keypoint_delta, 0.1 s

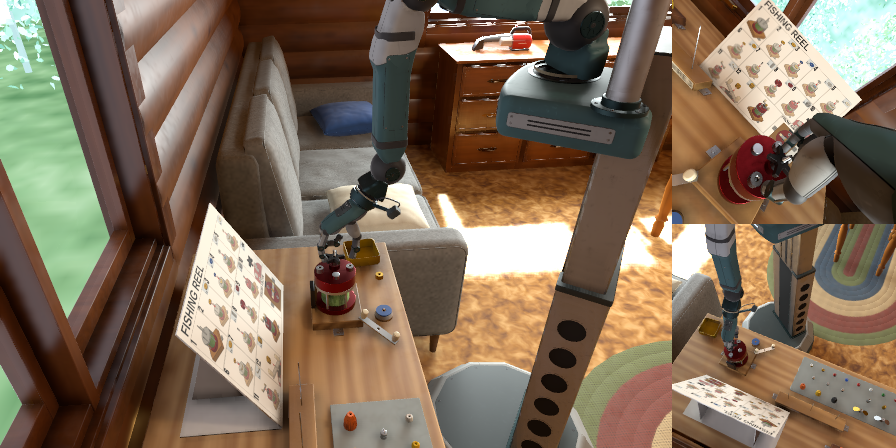R -4 682 928, 0 100 0, -98 0 -19, 32, tips 15 14 124, 15 79 126, 6 43 74. Base. Camera 839, -1 54 84, 100 1 0

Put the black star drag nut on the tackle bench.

R498500499491500498508500502t500510501i500495500m500500500 B500500500
